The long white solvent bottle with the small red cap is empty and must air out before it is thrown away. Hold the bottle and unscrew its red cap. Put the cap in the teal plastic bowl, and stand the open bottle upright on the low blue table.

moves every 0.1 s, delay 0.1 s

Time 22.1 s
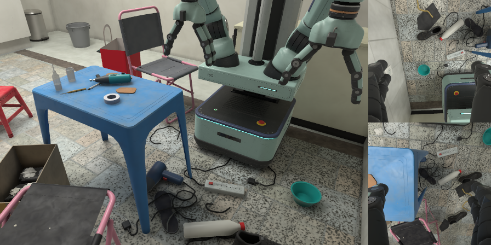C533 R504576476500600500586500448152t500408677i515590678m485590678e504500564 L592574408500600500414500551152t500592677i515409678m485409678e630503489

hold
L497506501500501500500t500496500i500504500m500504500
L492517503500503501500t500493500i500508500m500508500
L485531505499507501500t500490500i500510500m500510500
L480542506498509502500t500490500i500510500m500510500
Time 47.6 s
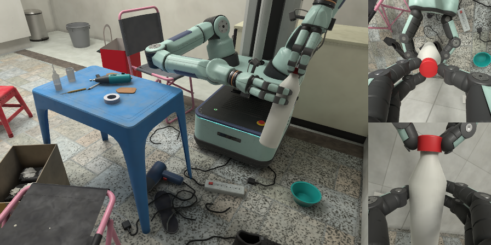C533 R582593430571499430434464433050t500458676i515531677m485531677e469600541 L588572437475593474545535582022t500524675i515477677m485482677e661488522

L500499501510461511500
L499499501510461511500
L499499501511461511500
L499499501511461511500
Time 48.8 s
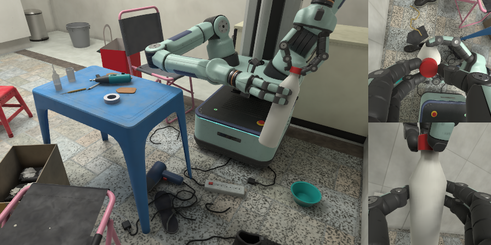C533 R581593430571500430434465433050t500459676i515531677m485531677e469599541 L587571438475593474407485535022t500524675i515477677m485482677e660488522

L499499499511460512500
L499498499511460511500
L499498499511460511500
L499499499510461511500
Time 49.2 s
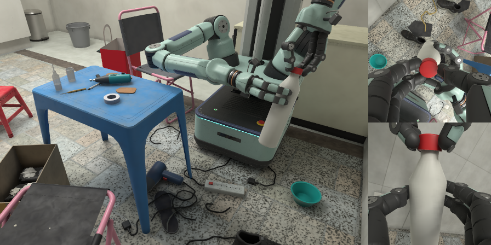C533 R581593430571500430434465433050t500459676i515531677m485531677e469599541 L587571437475593474411467468022t500524675i515477677m485482677e660488522

L500499499509464510500
L500499499506477506500
hold
Lt500473488i500522491m500522491
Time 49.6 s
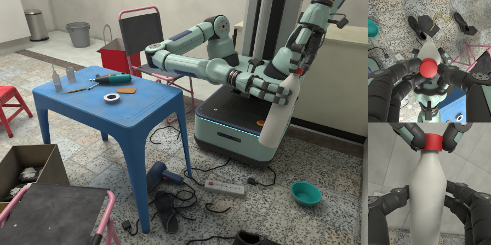C533 R582593430571500430434465433050t500459676i515531677m485531677e469599541 L587571437475593474439464429022t500524675i515477677m485482677e660488521

L500499500t500478491i500518493m500517493
Lt500480492i500517494m500516494
Lt500490496i500509497m500508497
L500498500t500499500i500501500m500501500
Lt500501500i500499500m500500499
Lm500500499
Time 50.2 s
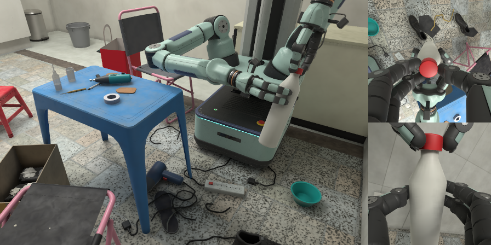C533 R582593430571500430434465433050t500459676i515531677m485531677e469599541 L586571437475593474442465427025t500526676i515475678m485480678e660488521

Lt500500499m500500499
Lt500501500i500500499
L500499501498508498500t500505500i500497500m500496500
L501500501494522494500t500508501i500494500m500489500
L501500501491533491500t500506501i500494500m500487500
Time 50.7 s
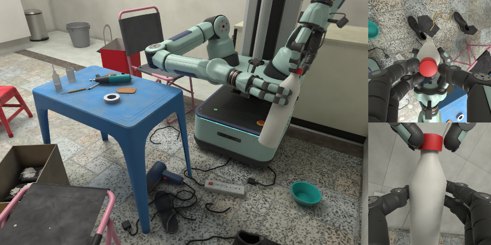C533 R582593430571500430434465433050t500458676i515531677m485531677e469600541 L586570437475593474435464433032t500529676i515471678m485477678e660488522

L501501501490538490500i500497500m500491500
L500501502490539489500m500497500
Ri500474491 L501500502489539489500i500501500m500501500
L501500501489540489500
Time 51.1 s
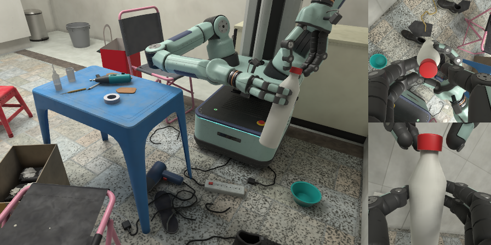C533 R582593430571500430434464433050t500458676i515531677m485531677e469600541 L587571438475593474406470482044t500533677i515467678m485467678e660488522

L501500501489540489500
L501501501490540489500
L501501501490539489500
L501500500489539489500
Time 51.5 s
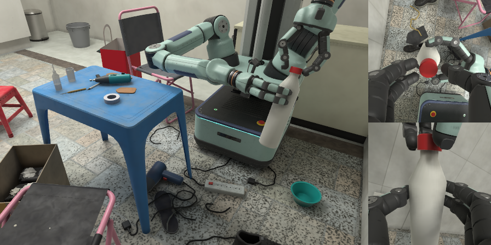C533 R582593430571499430434464434050t500458676i515531677m485531677e469600541 L587571438475593474410487541043t500533677i515468678m485468678e661488522

L501500500489540489500
L502500500489540489500
L502500499490540489500
L501500499490539489500
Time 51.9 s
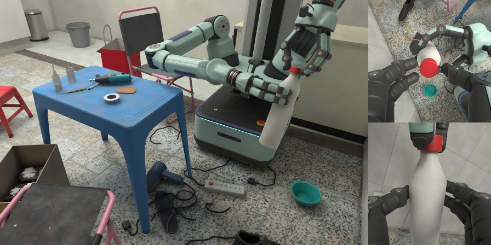C533 R582593430571499430434464434050t500458676i515531677m485531677e469600541 L588571438475593474446509584043t500533677i515468678m485468678e661488523

L501500499489539489500
L501500500489540489500
L501500499489540488500
L500500498489540488500
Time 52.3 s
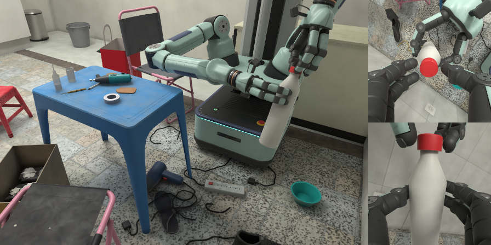C533 R582593430571499430434464434050t500458676i515531677m485531677e469600541 L588571438475593474495526596043t500533677i515468678m485468678e661488523

L500500499490539489500
L501500499490539489500
L500500499489540489500
L500499499489540489500
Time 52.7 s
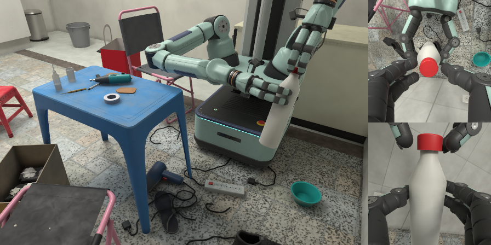C533 R582593430571499430434464434050t500458676i515531677m485531677e469600541 L588571437475593474552536578043t500533677i515468678m485468678e661488522

L500499499489540489500
L499499499490540489500
L499500499490539489500
L499500499489539489500
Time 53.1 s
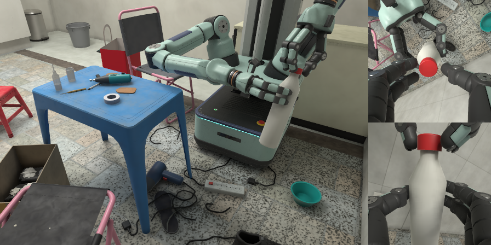C533 R582593430571499430434464434050t500458676i515531677m485531677e469600541 L588571437475593474592531522043t500533677i515468678m485468678e661488522

L499499499489540489500
L499499499489539489500
L499500499490537489500
L499500500492528492500
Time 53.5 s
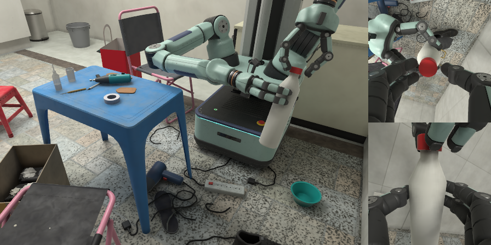C533 R582593430571499430434464434050t500458676i515531677m485531677e469600541 L588571436475593474592515465043t500533677i515468678m485468678e661488521

L500499500496515496500
L500499500
hold
hold
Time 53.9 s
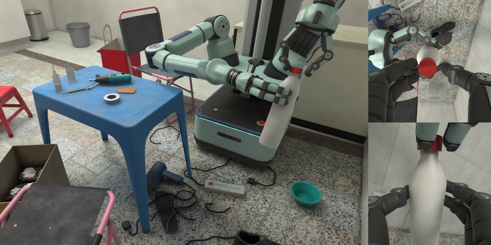C533 R582593430571499430434464434050t500458676i515531677m485531677e469600541 L588571436475593474584508447043t500533677i515468678m485468678e661488521

Lt500498500i500502500
L500499501t500495500i500505500m500504500
hold
Lt500495500i500505500
Lt500495500i500505500m500504500
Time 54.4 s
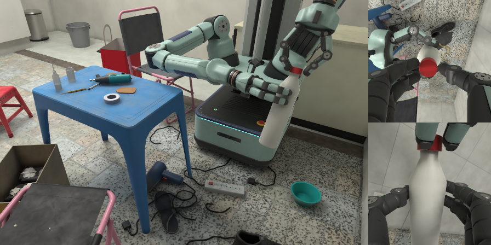C533 R582593430571499430434464434050t500458676i515531677m485531677e469600541 L588570436475593474584508447035t500529676i515472678m485471678e661488521

Lt500495500i500505500m500504500
Lt500500501i500499500
Lt500501500i500499500m500504501
Lm500504501
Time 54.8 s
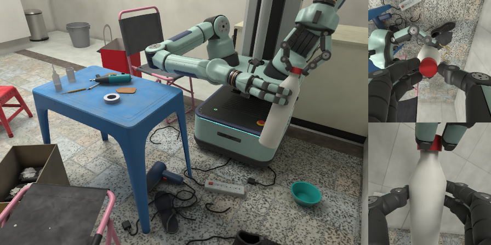C533 R582593430571500430434464434050t500458676i515531677m485531677e469600541 L588570436475593474584508447030t500526677i515473679m485475678e661488521

L500500500501498500500m500504500
L501500500503488503500m500506500
L501500500506476507500m500506500
L502500500509467510500t500499500i500502500m500501500
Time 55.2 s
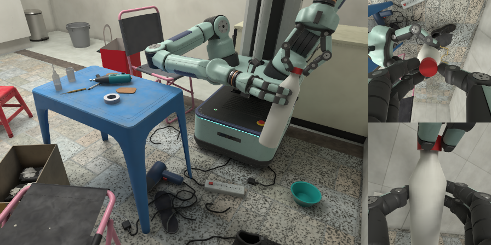C533 R582593430571500430434464433050t500458676i515531677m485531677e469600541 L588570436475593474590512457029t500527677i515472679m485479679e660488521

L502500501510462511500t500490497i500508498m500506497
L502499501511460511500t500481493i500514495m500512494
L501499501511459511500t500477490i500518493m500518492
L501499501511459511500m500517493
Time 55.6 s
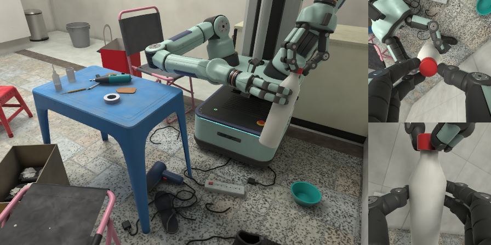C533 R582592430571499430434464433050t500458676i515531677m485531677e469600541 L588570436475593474595529512024t500524676i515475678m485481678e661488522

L501499502511460511500t500478491i500518494
L501498502511460511500
L500498502511460511500
L500498502510459511500
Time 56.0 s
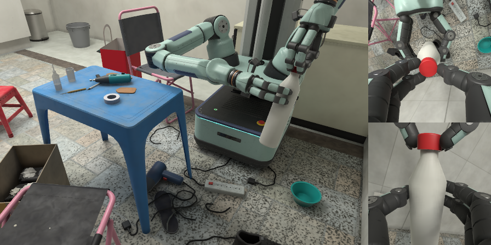C533 R582592430571499430434464433050t500458676i515531677m485531677e469599541 L589571437475593474571536561023t500524676i515475678m485482677e661488522

L500498502510459511500
L500498502511460512500
L500498502511460512500
L500498502511460511500
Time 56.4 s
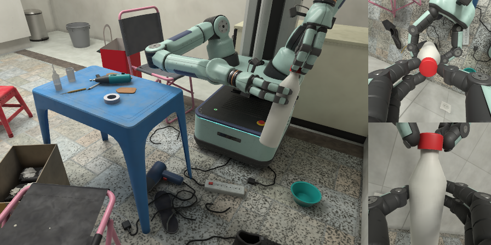C533 R582592430571499430434465433050t500458676i515531677m485531677e469599541 L589570438475593474511530595023t500524676i515475678m485482677e661488523

L499498502511459511500
L499498501511459511500
L499497501511460511500
L499497501511460512500
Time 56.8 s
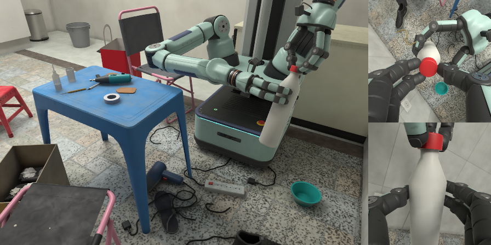C533 R582592430571499430434465433050t500458676i515531677m485531677e469599541 L588570438475593474453512587023t500524676i515475678m485482677e661488523

L499497501511460512500
L499497501511459511500
L499497500511459511500
L499497500510460511500
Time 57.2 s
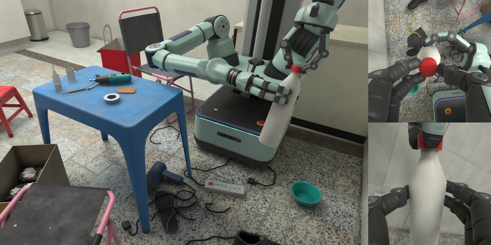C533 R582592430571499430434465433050t500458676i515531677m485531677e469599541 L588570438475593474412489546023t500524676i515475678m485482677e661488523

L499496500510460511500
L499496500511460511500
L500496500511459512500
L500497500510460512500
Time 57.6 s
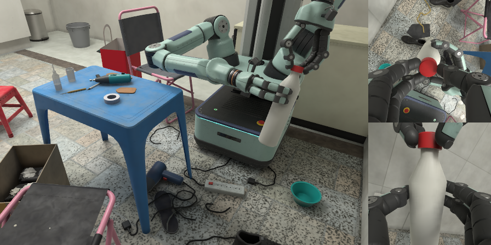C533 R582592430571499430434465433050t500458676i515531677m485531677e469599541 L587570438475593474404473496023t500524676i515475678m485482677e661488522

L500496500510462511500
L500496500509466509500
L500497500506478506500
hold
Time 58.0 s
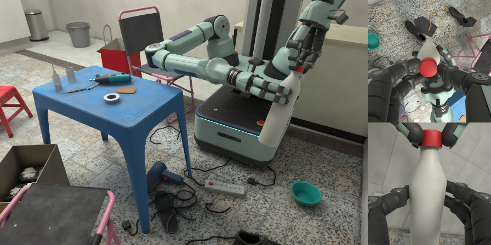C533 R582592430571500430434465433050t500458676i515531677m485531677e469599541 L587569438475593474426464443023t500524676i515475678m485482677e661488522

Lt500481493i500517494m500514495
Lt500486495i500514496m500511497
hold
L501497501
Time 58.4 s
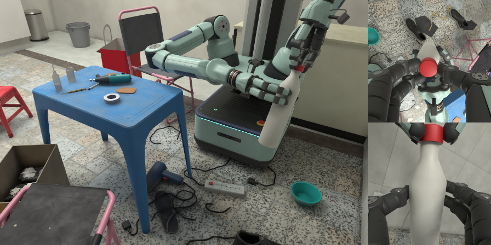C533 R581593430571500430434464434050t500458676i515531677m485531677e469600541 L587568438475593474431464437023t500524676i515475678m485481678e661488523

L503490503
L510484507
L520483514501500499500
L528497516502500498500
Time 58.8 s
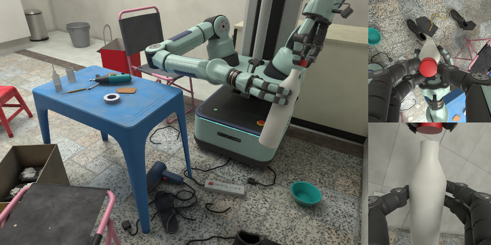C533 R581593430571499430434464433050t500458676i515531677m485531677e469600541 L590564440475593474431464437023t500524676i515475678m485481678e663487525

L530521515502500498500
R497499501 L530539512503500498500
R493497504 L531544511503500497500
R483493507 L530544511503500497500t500483494i500516495m500513495
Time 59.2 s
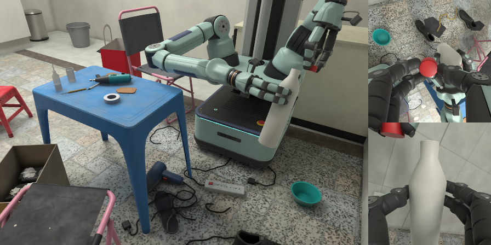C533 R581592430571499430434464433050t500458676i515531677m485531677e469600541 L603573446478595477430468436023t500524676i515475678m485481678e669488532

R472488512 L530544512503500497500t500484494i500515495m500512495
R462483517501501500500 L530544511503500497500t500482493i500517494m500514494
R456481520502503498500 L530544511503500497500t500480492i500518494m500516494
R453479521503506496500 L529545511503500497500t500479492i500519494
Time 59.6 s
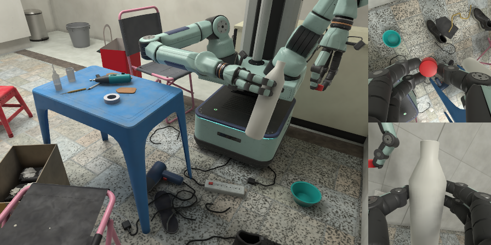C533 R570588435571500429434465434050t500458676i515531677m485531677e461592549 L614590450481596481429473435023t500524676i515475678m485482678e670488533

R452479522504507496500 L527545510503500497500m500516494
R452479523504507496500 L526546509503500497500
R451480522503507496500e480487545 L524548509503500497500
R451482522503507495500e482488545 L522549509502500497500
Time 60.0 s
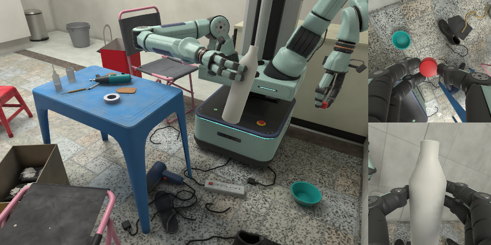C533 R550579444564500423426472439050t500458676i515531677m485531677e451586567 L625609454485598485428478434023t500524676i515475678m485482678e669488528

R450484522503507495500e485485546 L521549508502500497500
R449487523503507495500e488484547 L519549507502500497500
R449490523502507495500e490484549 L517550506503500497500
R449495523502506495500e493486548 L516552506503499497500
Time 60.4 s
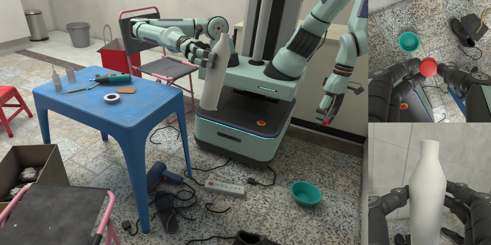C533 R526572454554500416417481447050t500458676i515531677m485531677e444580587 L635633458489599489427484433023t500524676i515475678m485482678e664491515

R448498523503506495500 L515552505502499497500
R447499523503507495500 L513552504502500497500
R448501523502507495500 L511552504502500497500
R449503523502507495500 L511553503502500497500
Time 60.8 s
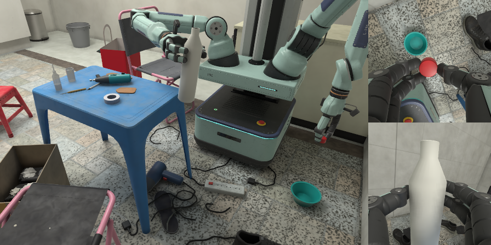C533 R504571464545499411411489455050t500458676i515531677m485531677e442573607 L641655460493600494427490433023t500524676i515475678m485482678e657500494

R448504523502507495500 L510553503502500497500
R448503523502507495500 L509553503502500497500
R448503523501507495500e510479534 L507553502502500497500e482548459
R451502522501505496500e511475527 L506553502502500497500e485551463
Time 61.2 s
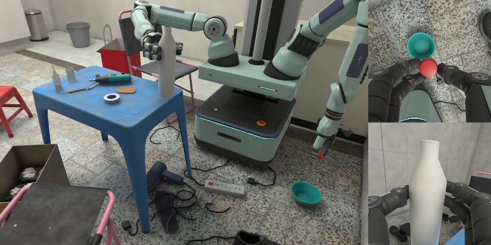C533 R485573473537499407407496463050t500458676i515531677m485531677e444566625 L645675461496600497427495432023t500524676i515475678m485482678e649517474

R456502519e511473519 L505554502502500497500
R465502515e508479511 L504554502
R476502510e505487506 L504554502501500499500
R487500505 L504552501
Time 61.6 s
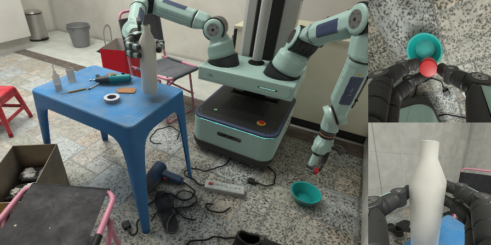C533 R465574482533499406406500467050t500458676i515531677m485531677e449555634 L647701462500600500426500432023t500524676i515475678m485482678e644540459

L504551501e505554484
R499500500 L504543501499500500500e506546489
L502530501e502531493
L501516501
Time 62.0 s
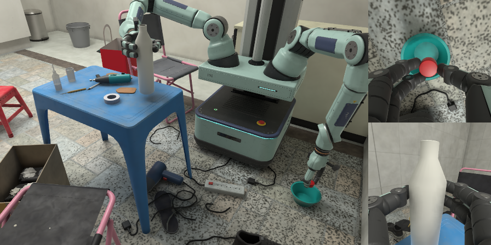C533 R463574482533499406406500467050t500458676i515531677m485531677e449554634 L649721463500600501426500432023t500524676i515475678m485482678e645561452

hold
L500501500t500484495i500515495m500512496
Lt500486495i500514495m500510496
hold
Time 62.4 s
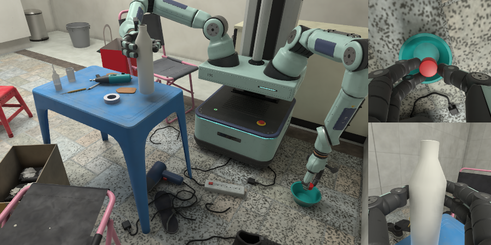C533 R463574482533499406406500467050t500458676i515531677m485531677e449554634 L649723463500600500426500432023t500524676i515475678m485482678e645566451

L500501500
L501510502
L502521504
L502532504
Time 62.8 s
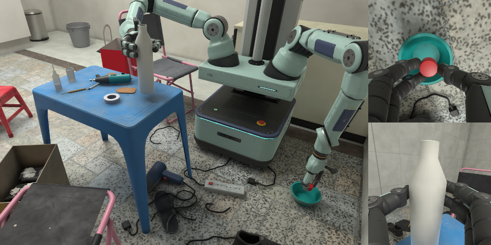C533 R463574482533499406406500467050t500458676i515531677m485531677e449554634 L649725463500600500426500432023t500524676i515475678m485482677e645567451

L501537504
L500535503
L500528501t500483494i500515495m500512496
L500519500t500480492i500517494m500514495
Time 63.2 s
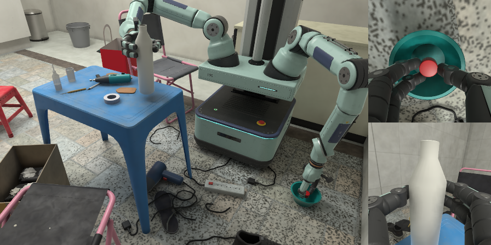C533 R463574482533499406406500467050t500458676i515531677m485531677e449554634 L649740465500600500426500432023t500524676i515475678m485482677e645582450

L500511500t500482493i500516494m500513495
L501504500t500485495i500514496m500510497
L501501500
hold
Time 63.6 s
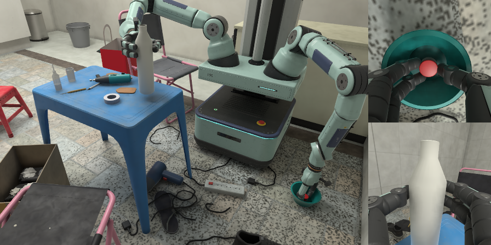C533 R463574482533499406406500467050t500458676i515531677m485531677e449554634 L650744465500600500426500432023t500524676i515475678m485482678e646587450

Li500514495
hold
Lt500492498i500507498m500505498
L500499500t500499500i500500501m500500501
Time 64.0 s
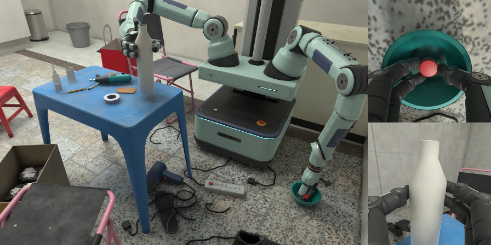C533 R463574482533499406406500467050t500458676i515531677m485531677e449554634 L650745465500600500426500432023t500524676i515475678m485482678e646587450

Lt500501500i500499500m500499500
L500498500
L500498500t500501499i500500499m500499499
L500497500i500499500
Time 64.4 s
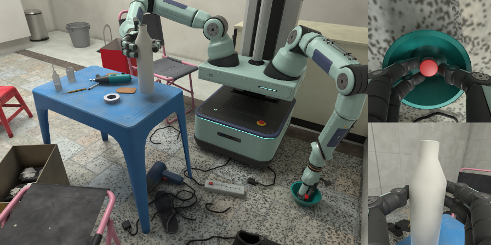C533 R463574482533499406406500467050t500458676i515531677m485531677e449554634 L650744465500600500426500432027t500527677i515473678m485480678e646587450

R500501500 L500495500t500504500i500495500m500495500e497497500
R500503500 L500491500t500505500i500495500m500491500e496492499
R500507500 L500483500
R500510500 L499473500t500501500i500500499m500495500
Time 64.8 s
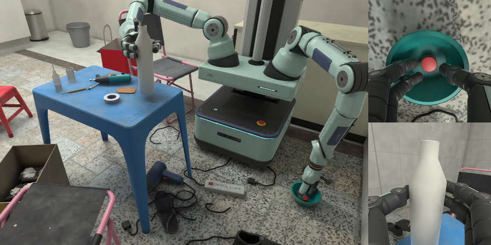C533 R463575482533499406406500467050t500458676i515531677m485531677e449554634 L650741465500600500426500432036t500531676i515469678m485474678e645585450

R500509500 L500461499i500502500
R500512500 L500456500
R500510500 L500453500i500502500
R500508500 L500453500e500452508
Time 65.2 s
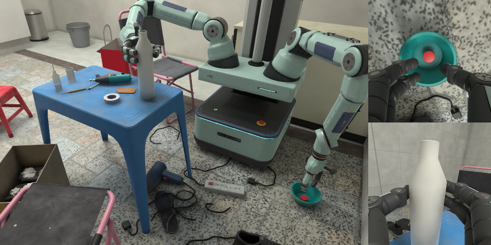C533 R463579482533499406406500467050t500458676i515531677m485531677e448559634 L649725465500600500426500432038t500531676i515470678m485471678e645570451

R500506500 L500461500i500501500e499460508
L500473499
R500504500 L500486500
hold
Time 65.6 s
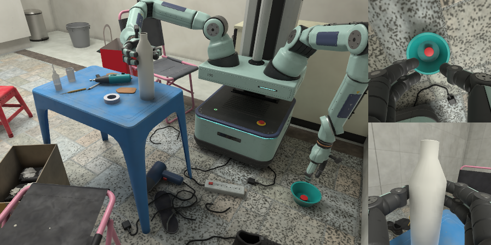C533 R463581482533498406406500467050t500458676i515531677m485531677e447560634 L650710465500600500426500432037t500531676i515471678m485471678e646553454

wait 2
L500500500
Rt500526493i500481494m500481494 Lt500502500i500498500m500497500
R499502501t500509499i500493499m500493499 Lt500506500i500494500m500494500
R499501501t500499500i500500501m500500501 Lt500509500i500491500m500491500
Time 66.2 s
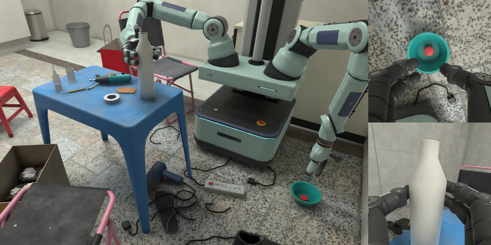C533 R463581482533498406406500467050t500458676i515531677m485531677e447560634 L650710465500600500426500432037t500531676i515471678m485471678e646552455

R500500501i500501500m500501500 Lt500511500i500489500m500489500
Lt500511500i500488500m500489500
Rt500500499i500500499m500500499 Lt500509500i500491500m500491500
Rt500498500i500502500m500502500 Li500494500
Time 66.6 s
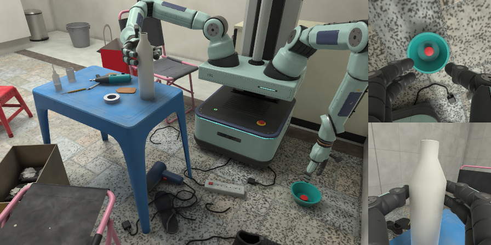C533 R463581482533499406406500467054t500456676i515533678m485533678e448560634 L650710465500600500426500432057t500541676i515461678m485461678e646552455

Rt500493500i500509500m500509500
R499500501t500489501i500515500m500516500
R497499507t500488501i500516500m500516500
R495497515t500489500i500514500m500514500
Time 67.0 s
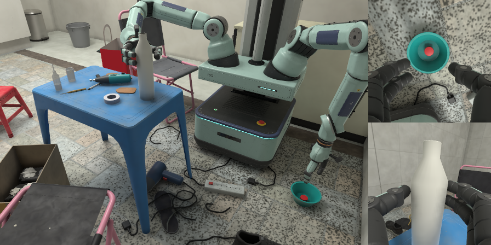C533 R463581483533499406406500467068t500450676i515541678m485541678e448560634 L650710465500600500426500432071t500548676i515454678m485454678e646552455

R490493529t500490500i500513500m500512500
R486490541t500494500
R484490547t500498500i500505500
R485491545t500501500
